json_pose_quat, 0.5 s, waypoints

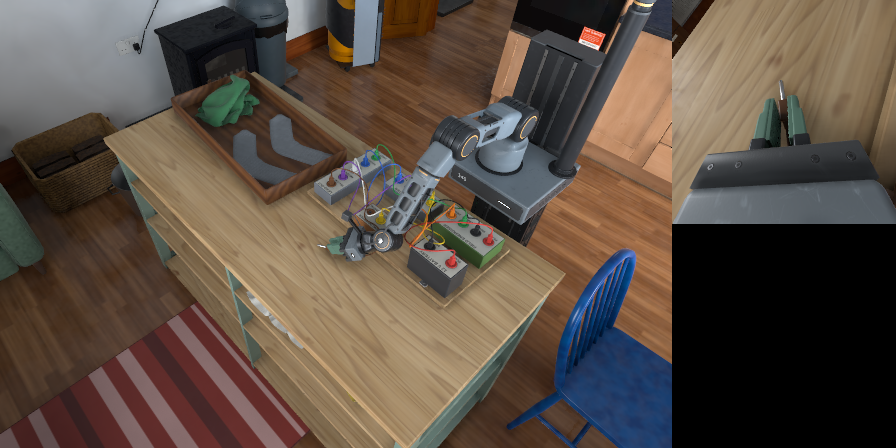R 677 -137 33, 43 -75 -50, -86 -50 0, 13. Base. Camera 1293 561 1171, -45 -50 -74, -75 66 1
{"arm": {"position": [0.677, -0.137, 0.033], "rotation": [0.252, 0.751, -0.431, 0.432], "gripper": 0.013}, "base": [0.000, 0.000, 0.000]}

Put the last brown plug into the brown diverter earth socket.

{"arm": {"position": [0.652, -0.155, 0.230], "rotation": [0.179, 0.810, -0.464, 0.310], "gripper": 0.000}}
